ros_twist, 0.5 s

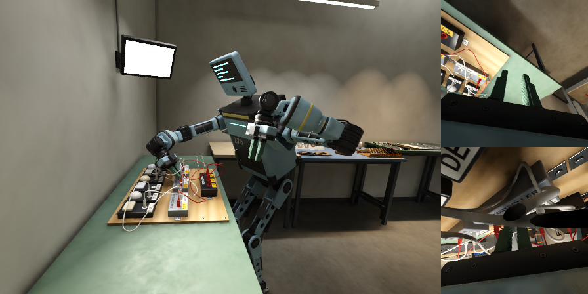R 518 34 59, -44 57 -69, -79 -61 0, 11. L 367 418 244, 20 1 -98, -3 100 0, 27. Base. Camera 880 1024 443, -50 -84 -21, -86 50 5

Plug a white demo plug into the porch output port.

right_twist: {linear: {x: 0.000, y: 0.000, z: -0.023}, angular: {x: 0.00, y: 0.00, z: 0.00}}
right_gripper: {position: 0.000}
left_twist: {linear: {x: 0.000, y: 0.000, z: 0.000}, angular: {x: 0.00, y: 0.00, z: 0.00}}
left_gripper: {position: 0.027}
cmd_vel: {linear: {x: 0.000, y: 0.000}, angular: {z: 0.000}}
